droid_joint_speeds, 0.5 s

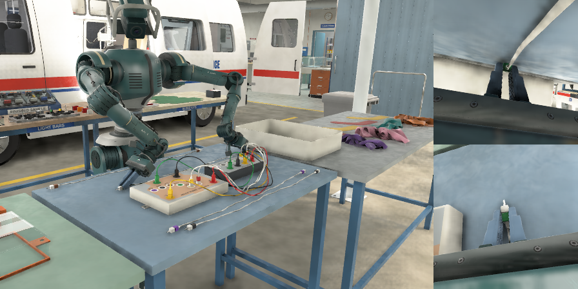R joints 78 25 -129 103 66 -104 1, 342 -286 18, -1 -80 -60, -100 1 0, 12. L joints 78 53 -129 105 44 -97 -18, 346 447 17, 0 80 -60, -100 0 0, 12. Torso joints 492. Base. Camera 1469 -1053 523, -64 73 -25, 75 66 2

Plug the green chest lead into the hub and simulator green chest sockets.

[0.39, 0.37, 0.28, 0.39, 0.18, 0.02, -0.13, 1.00, 0.31, 0.29, 0.31, 0.31, 0.26, -0.15, 0.10, 1.00, 0.000, 0.000, 0.000, 0.000]
